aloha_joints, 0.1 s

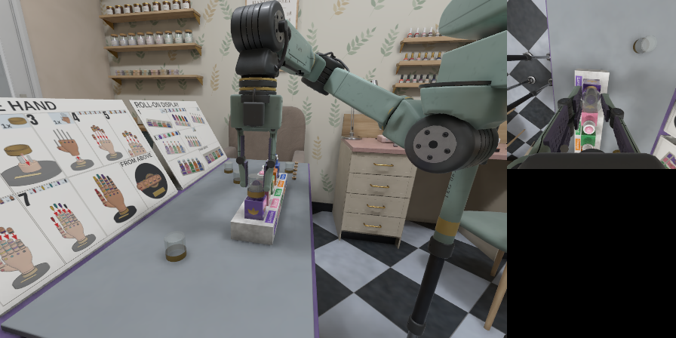R joints 50 113 -72 122 -61 92 162, 580 112 128, 0 0 -100, 100 6 0, 31. Torso joints 556. Base. Camera 497 505 263, 21 -94 -28, -97 -22 1
[0.874, 1.973, -1.263, 2.124, -1.071, 1.601, 2.834, 0.26, 0.556, 0.000, 0.000, 0.000]

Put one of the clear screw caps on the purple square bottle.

[0.867, 1.947, -1.254, 2.125, -1.086, 1.623, 2.743, 0.00, 0.556, 0.000, 0.000, 0.000]
